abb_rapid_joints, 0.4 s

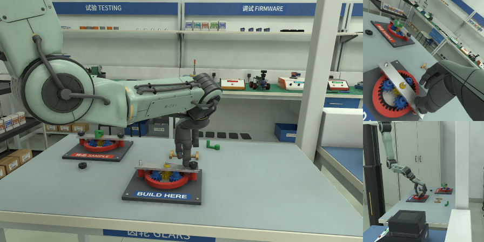R joints 44 9 81 33 -72 -64, 513 -254 77, 0 0 -100, 96 26 0, 36, tips 22 29 149, 30 84 150, 8 83 150, -13 49 80. Torso joints 827. Base. Camera -221 -301 415, 96 8 -29, 9 -100 2
MoveAbsJ [43.6,9.1,80.7,32.7,-71.9,-64.2], vmax, fine, tool0;
g_MoveTo 35.5;
Set_thumb [22.0,28.9,148.6];
Set_index [30.4,83.7,150.2];
Set_middle [7.8,83.4,150.2];
Set_ring [-13.3,48.7,79.9];
Set_torso [826.5];
Set_base [0.0,0.0,0.0];

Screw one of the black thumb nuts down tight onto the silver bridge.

MoveAbsJ [45.4,7.5,82.7,33.2,-73.3,-65.6], vmax, fine, tool0;
g_MoveTo 35.3;
Set_thumb [19.8,29.6,148.6];
Set_index [30.4,83.7,149.8];
Set_middle [7.7,83.5,150.3];
Set_ring [-13.3,48.7,80.0];
Set_base [-0.2,0.0,0.0];
